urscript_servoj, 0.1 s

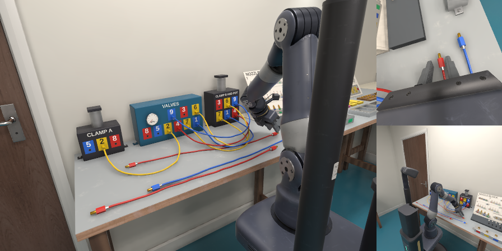R joints 18 18 108 -51 52 104, 385 -245 37, 1 -64 -77, -100 -1 0, 32. Torso joints 343. Base. Camera -254 509 398, 85 -42 -33, -47 -88 -7
servoj([0.3059, 0.3197, 1.8879, -0.8857, 0.9016, 1.8143])
rq_move(182)
set_torso([0.343])
set_base([0.000, 0.000, 0.0000])

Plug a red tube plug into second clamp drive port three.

servoj([0.3063, 0.3540, 1.8990, -0.9078, 0.8837, 1.8551])
set_base([0.000, 0.000, 0.0001])
